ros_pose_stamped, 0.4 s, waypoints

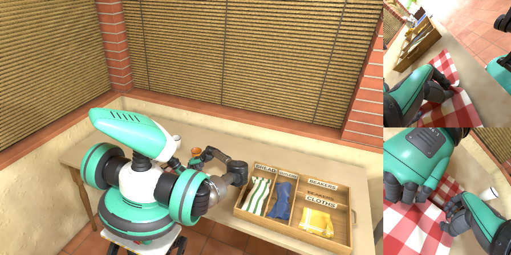R 528 19 816, 1 0 -100, 1 100 0, 22, tips 15 23 124, 21 65 125, 4 54 125, -13 49 122, -28 52 110. L 397 17 816, 1 -1 -100, 0 100 -1, 4, tips 14 -33 126, 21 -51 126, 4 -53 126, -13 -51 122, -28 -52 109. Base. Camera -561 -501 1915, 76 37 -54, 43 -90 -1
right_pose: {position: {x: 0.5278, y: 0.0185, z: 0.8157}, orientation: {x: 0.006, y: 1.000, z: 0.002, w: 0.004}}
right_gripper: {position: 0.0219}
right_thumb: {thumb_x: 0.0150, thumb_y: 0.0227, thumb_z: 0.1237}
right_index: {index_x: 0.0212, index_y: 0.0655, index_z: 0.1249}
right_middle: {middle_x: 0.0038, middle_y: 0.0536, middle_z: 0.1254}
right_ring: {ring_x: -0.0126, ring_y: 0.0490, ring_z: 0.1221}
right_little: {little_x: -0.0281, little_y: 0.0520, little_z: 0.1097}
left_pose: {position: {x: 0.3968, y: 0.0170, z: 0.8164}, orientation: {x: -0.001, y: 1.000, z: -0.004, w: 0.003}}
left_gripper: {position: 0.0042}
left_thumb: {thumb_x: 0.0144, thumb_y: -0.0330, thumb_z: 0.1256}
left_index: {index_x: 0.0206, index_y: -0.0512, index_z: 0.1258}
left_middle: {middle_x: 0.0038, middle_y: -0.0532, middle_z: 0.1259}
left_ring: {ring_x: -0.0130, ring_y: -0.0505, ring_z: 0.1220}
left_little: {little_x: -0.0278, little_y: -0.0523, little_z: 0.1093}
base: {forward: 0.0000, left: 0.0000, turn_left: 0.000}

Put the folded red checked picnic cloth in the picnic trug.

right_pose: {position: {x: 0.5279, y: 0.0169, z: 0.8100}, orientation: {x: 0.006, y: 1.000, z: -0.001, w: 0.002}}
right_gripper: {position: 0.0132}
right_thumb: {thumb_x: 0.0153, thumb_y: 0.0311, thumb_z: 0.1236}
right_index: {index_x: 0.0212, index_y: 0.0629, index_z: 0.1248}
right_middle: {middle_x: 0.0038, middle_y: 0.0498, middle_z: 0.1244}
right_ring: {ring_x: -0.0125, ring_y: 0.0532, ring_z: 0.1220}
right_little: {little_x: -0.0271, little_y: 0.0553, little_z: 0.1092}
left_pose: {position: {x: 0.3969, y: 0.0186, z: 0.8113}, orientation: {x: -0.001, y: 1.000, z: -0.001, w: 0.000}}
left_gripper: {position: 0.0000}
left_thumb: {thumb_x: 0.0153, thumb_y: -0.0465, thumb_z: 0.1218}
left_index: {index_x: 0.0207, index_y: -0.0448, index_z: 0.1241}
left_middle: {middle_x: 0.0037, middle_y: -0.0493, middle_z: 0.1244}
left_ring: {ring_x: -0.0129, ring_y: -0.0478, ring_z: 0.1218}
left_little: {little_x: -0.0277, little_y: -0.0494, little_z: 0.1092}
